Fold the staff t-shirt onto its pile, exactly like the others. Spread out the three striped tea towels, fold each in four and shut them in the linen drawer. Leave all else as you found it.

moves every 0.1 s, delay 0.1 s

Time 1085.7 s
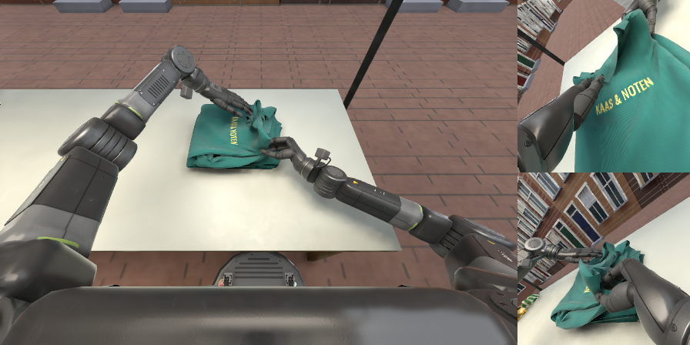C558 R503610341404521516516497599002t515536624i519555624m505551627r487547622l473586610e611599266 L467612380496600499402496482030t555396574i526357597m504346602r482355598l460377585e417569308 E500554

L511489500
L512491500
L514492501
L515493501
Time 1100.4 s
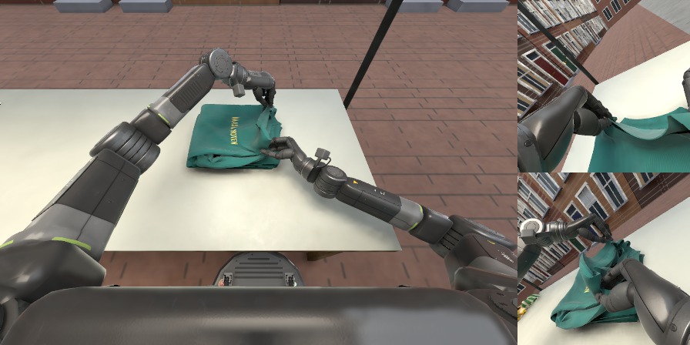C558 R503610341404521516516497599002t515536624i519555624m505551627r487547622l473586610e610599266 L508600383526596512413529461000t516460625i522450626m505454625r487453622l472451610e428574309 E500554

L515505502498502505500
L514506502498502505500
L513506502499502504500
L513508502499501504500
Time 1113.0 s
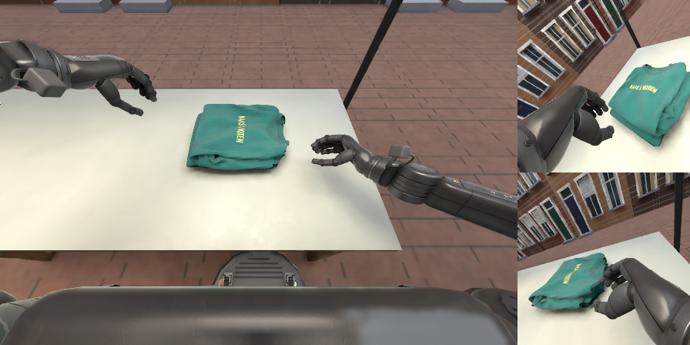C558 R540599328414549517514492599035t515522624i521572625m504572625r487572622l473574610e635561246 L430567340513597523452526416030t515476624i521431625m504431625r488430621l472428609e363547251 E500554

R501496500501499496500t500494500i500506500m500506500r500506500l500506500 L495507499499500500500t500506500i500494500m500494500r500494500l501494500
R502492501502498492500t500490500i500510500m500510500r500510500l500509500 L489516497t500512500i500488500m500488500r500488500l501489500
R503488503503497488500 L482525495498500501500t500512500i500489500m500489500r500489500l501491500
R502487503504497485500l500504499 L479530493498500502500l500494500
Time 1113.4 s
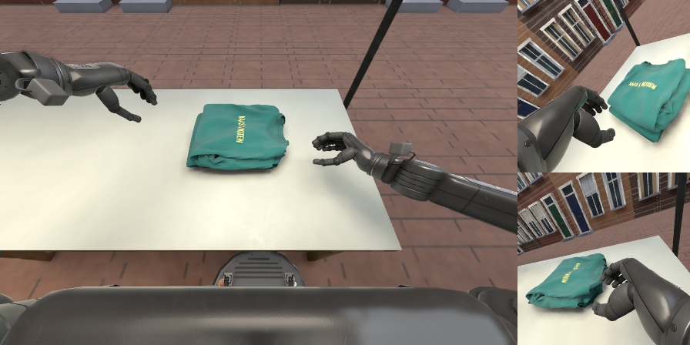C558 R541597329419557516511488599052t515514624i521581625m504581625r487581622l473583610e635558246 L425573338512597521452524416050t515485624i521421625m504420625r487420621l473419609e362548247 E500554

R502487502504496484500 L480530493498500501500t500503500l500497500
R501489502504496484500l500501500 L481528494498500501500
R501490503504496484500l500501500 L484524495498500501500
R500492502504496484500 L487520496497500502500
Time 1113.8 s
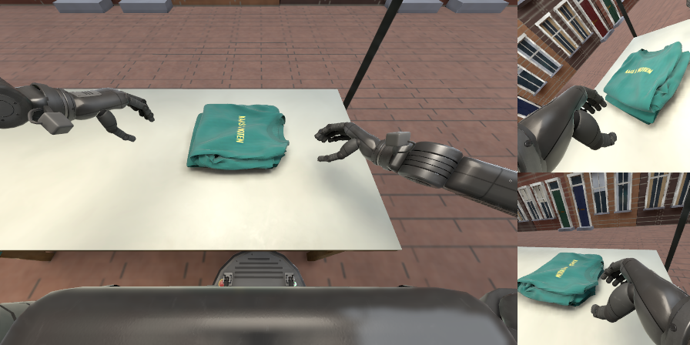C558 R542593330433573516502480598055t515512624i521582625m504582625r487582622l473584609e635556249 L418585336510598518452521415055t515488624i521419625m504418625r487418621l473416609e361549240 E500554

R499493503504496484500 L491514498
R499495503503495484500 L494507499498500501500
R498497504503493486500 L498503499
R498498504503491487500 L500501500
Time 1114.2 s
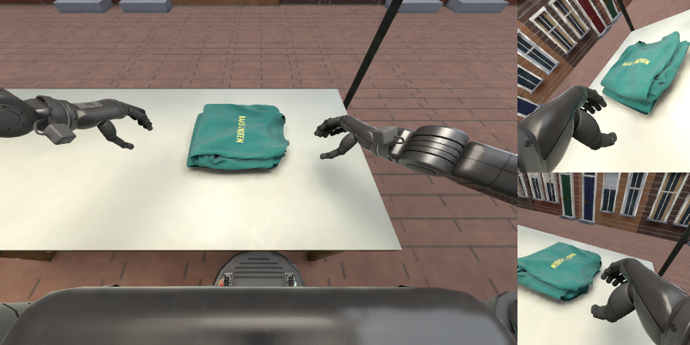C558 R542591331450585516490476597055t515512624i521582625m504582625r487582622l473584609e634556254 L415589335509598515451518415055t515488624i521419625m504418625r487418621l473416609e361549239 E500554

R497499505503490487500
R497499505503489487500
R496500504503489488500e495496515
R495500504503490488500
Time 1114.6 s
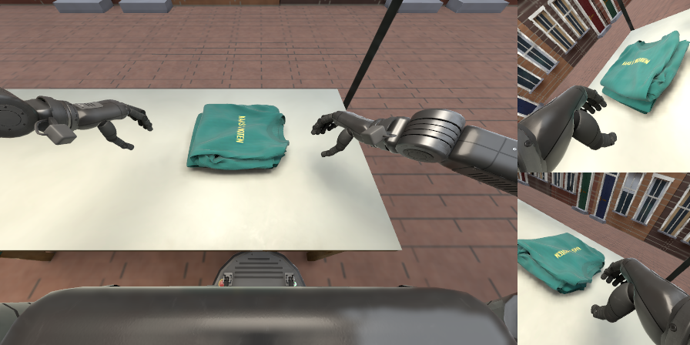C558 R541592332464593513471476593055t515512624i521582625m504582625r487582622l473584609e632555260 L415589335509598515451518415055t515488624i521419625m504418625r487418621l473416609e361549239 E500554

R494500504503490487500
R493502505503490487500
R492502505503489488500
R492503504503490488500
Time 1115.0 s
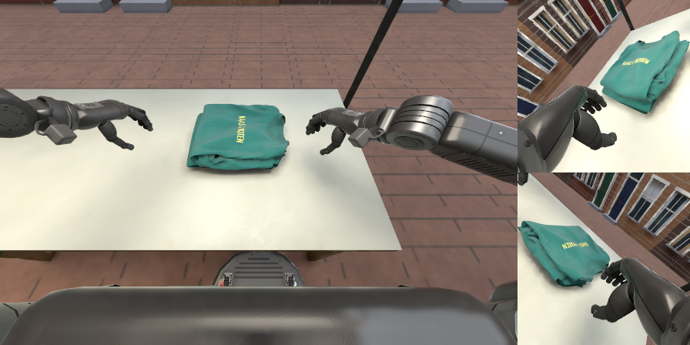C558 R539593334478597513455478587055t515512624i521582625m504582625r487582622l473584609e630555266 L415589335509598515451518415055t515488624i521419625m504418625r487418621l473416609e361549239 E500554

R494503504502492490500
R496502503502494493500
R498501501501497496500
hold
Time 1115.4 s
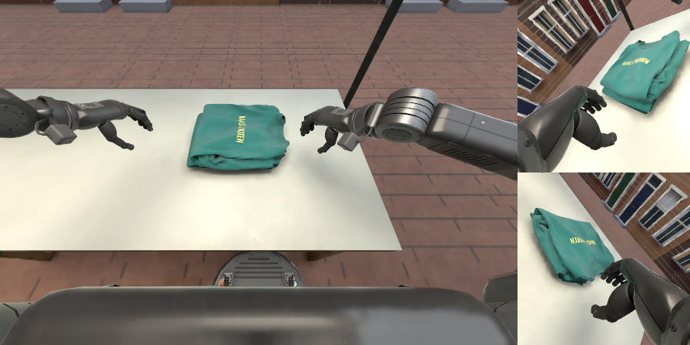C558 R537594336489598514443482581055t515512624i521582625m504582625r487582622l473584609e627555272 L415589335509598515451518415055t515488624i521419625m504418625r487418621l473416609e361549239 E500554

R500499500500500500500
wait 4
R502500500 L502499500
hold
hold
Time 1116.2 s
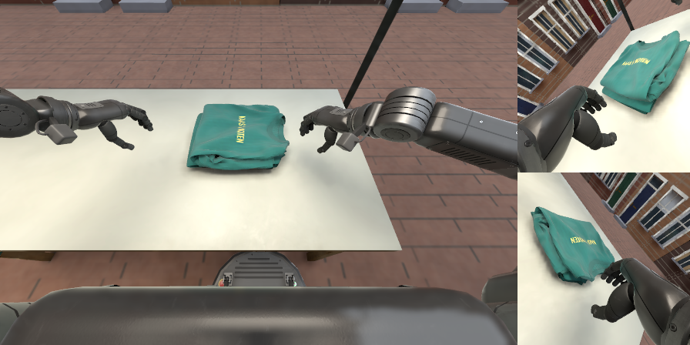C558 R537594336490598514443483581055t515512624i521582625m504582625r487582622l473584609e626555273 L415589335509598515451518415055t515488624i521419625m504418625r487418621l473416609e361549239 E500554

hold
R501497500 L500497500
R501491499e499500498 L500491500e500493500
R501483499e498498497 L501483500e500485500
R500476499e497494497 L501476499e500480500
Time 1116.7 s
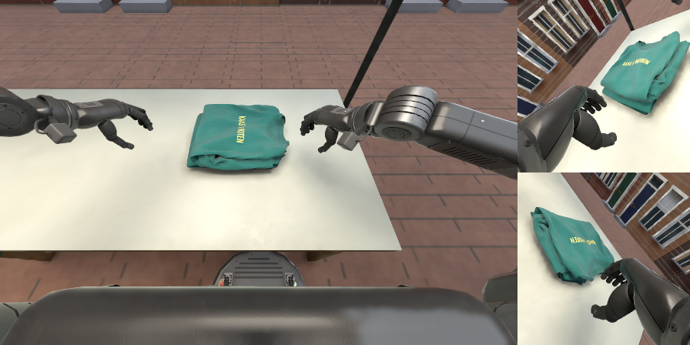C558 R538593336490599514443483581055t515512624i521582625m504582625r487582622l473584609e626556273 L415589335509598515451518415055t515488624i521419625m504418625r487418621l473416609e361549239 E500554

R501474499e496492498 L501473499e500480500
R500476500e497490498 L500476500e500482500
R500479500e497488498 L500479500e500483500
R501481500e497488498 L500481500e500482500
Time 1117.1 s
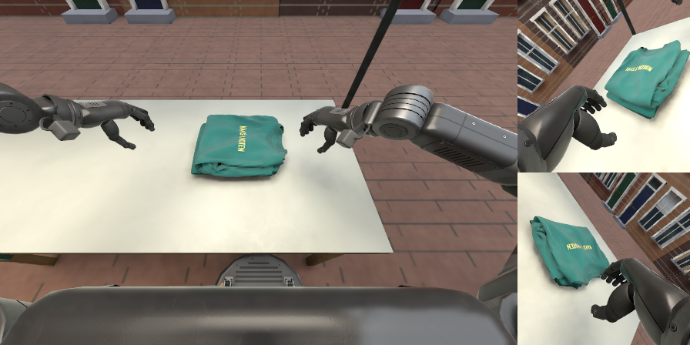C556 R537593340490598514443483580055t515512624i521582625m504582625r487582622l473584609e625562276 L415588339509598515451518415055t515488624i521419625m504418625r487418621l473416609e362550243 E500554

R501481500e497488498 L501480500e500482500
R500480500e497488498 L501479500e501483501
R500479500e497487499 L501479500e501482501
R501480500e497489498 L500480500e501482501
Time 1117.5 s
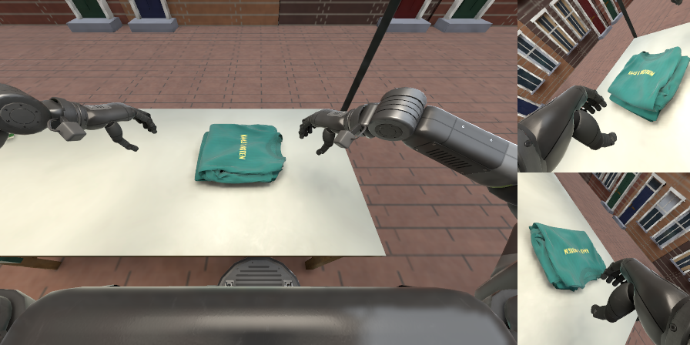C555 R537593342490598514443483581055t515512624i521582625m504582625r487582622l473584609e623565278 L415589342509598515451518415055t515488624i521419625m504418625r487418621l473416609e362552246 E500554

R501483500e497491498 L501481501e501483500
R501486501e496493498 L501487500e501484500
Re497499498 L501492500
hold
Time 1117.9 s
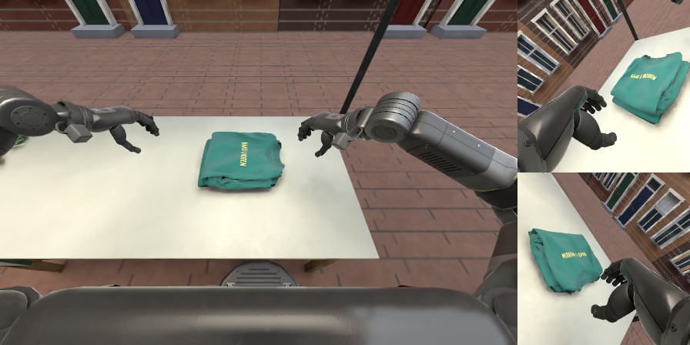C554 R538596344490598514443483581055t515512624i521582625m504582625r487582622l473584609e622572279 L415591344509598515451518415055t515488624i521419625m504418625r487418621l473416609e362554248 E500554

R500500499
hold
hold
hold
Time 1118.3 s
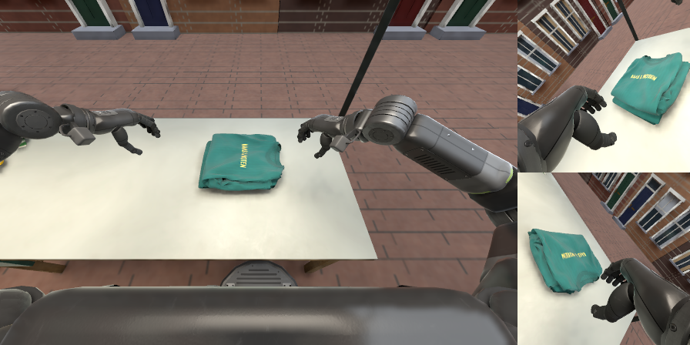C554 R538596344490599514443483581055t515512624i521582625m504582625r487582622l473584609e622572279 L415591344509598515451518415055t515488624i521419625m504418625r487418621l473416609e362554248 E500554

hold
B500503500
B499507500
B499510500
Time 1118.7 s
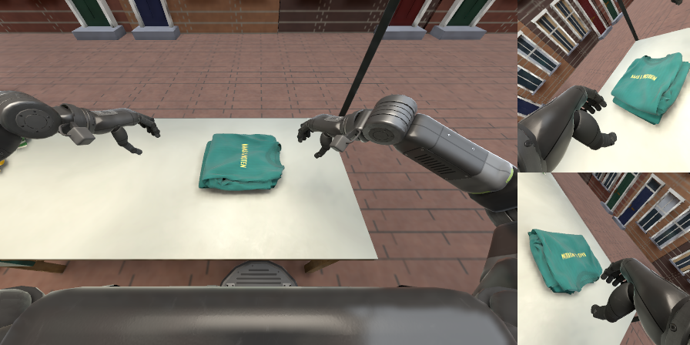C554 R537596344490598514443483581055t515512624i521582625m504582625r487582622l473584609e621572278 L415591343509598515451518415055t515488624i521419625m504418625r487418621l473416609e361554247 E500554

B499514500
B498518500
B498521500
B498524500
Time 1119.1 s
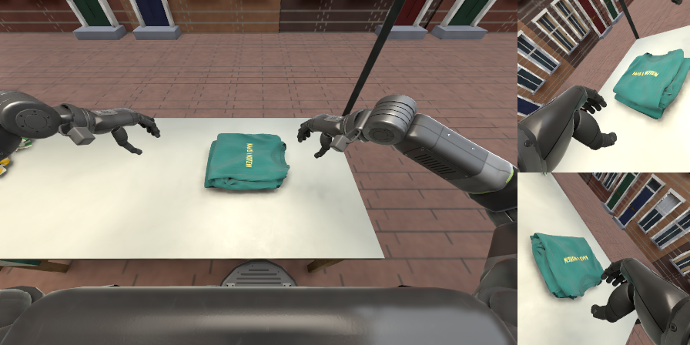C554 R537596344490598514443483581055t515512624i521582625m504582625r487582622l473584609e622572279 L415591343509598515451518415055t515488624i521419625m504418625r487418621l473416609e362554248 E500554

B498528500
B497531500
B497534500
B496537499
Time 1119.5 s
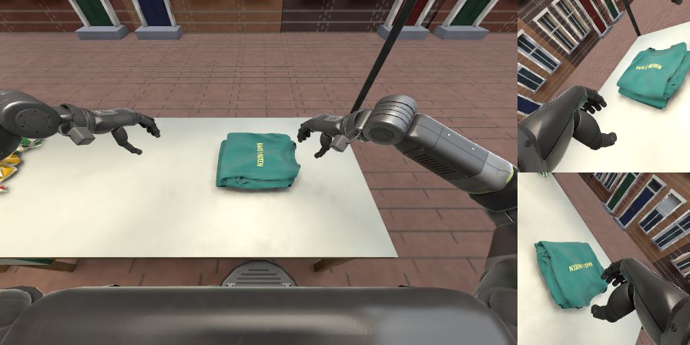C554 R537596344490598514443483581055t515512624i521582625m504582625r487582622l473584609e621572278 L415591343509598515451518415055t515488624i521419625m504418625r487418621l473416609e361554247 E500554

B496540499
B496544500
B496546500
B496548500
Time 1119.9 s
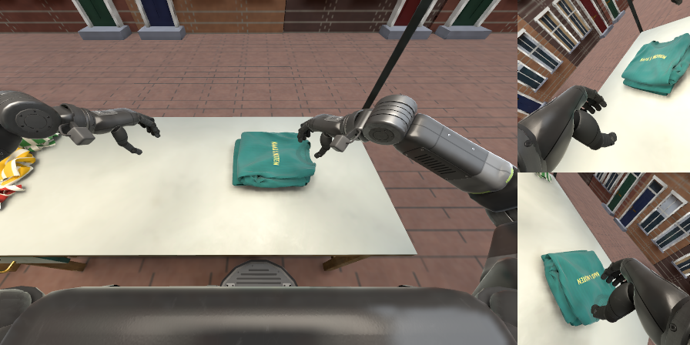C554 R537596344490598514443483581055t515512624i521582625m504582625r487582622l473584609e621572279 L415591343509598515451518415055t515488624i521419625m504418625r487418621l473416609e361554248 E500554

B496550500
B495553500
B495556499
B495557499
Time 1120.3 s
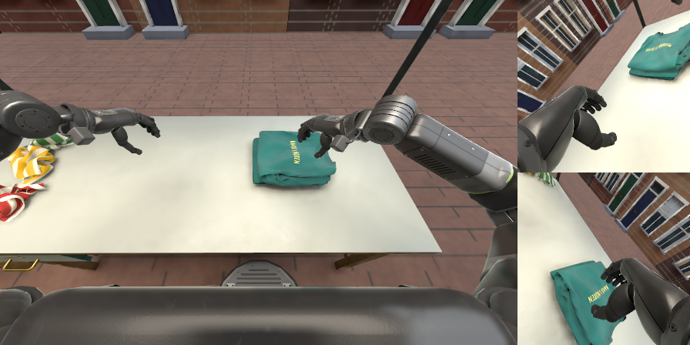C554 R537596344490598514443483581055t515512624i521582625m504582625r487582622l473584609e624572279 L415591343509598515451518415055t515488624i521419625m504418625r487418621l473416609e364554248 E500554

B494559500
B494560500
B494562500
B494564500
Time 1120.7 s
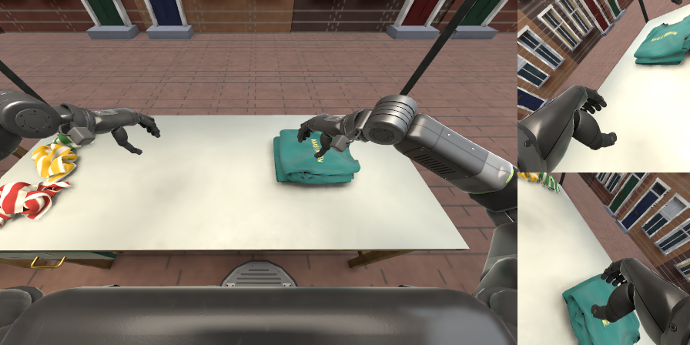C554 R537596344490598514443483581055t515512624i521582625m504582625r487582622l473584609e625572279 L415591344509598515451518415055t515488624i521419625m504418625r487418621l473416609e365554248 E500554

B494564499
B494566499
B494567500
B494567500
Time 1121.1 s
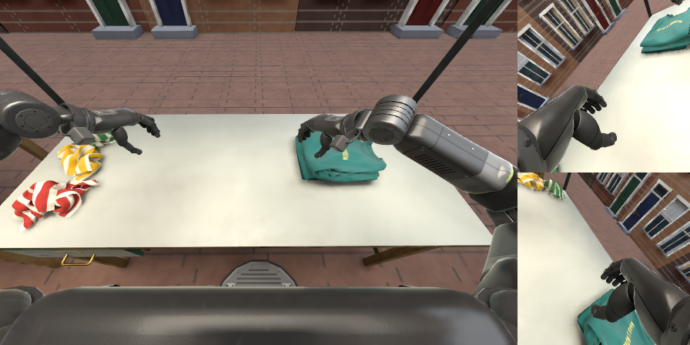C554 R538596344490599514443483581055t515512624i521582625m504582625r487582622l473584609e622572279 L415591343509598515451518415055t515488624i521419625m504418625r487418621l473416609e362554248 E500554

B494568499
B494568499
B494568500
B494567500
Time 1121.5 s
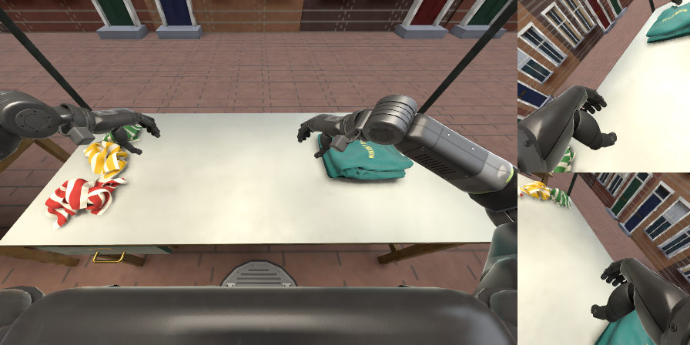C554 R538596344490599514443483581055t515512624i521582625m504582625r487582622l473584609e622572279 L415591343509598515451518415055t515488624i521419625m504418625r487418621l473416609e362554248 E500554

B494567500
B494566500
B494565500
B494564499
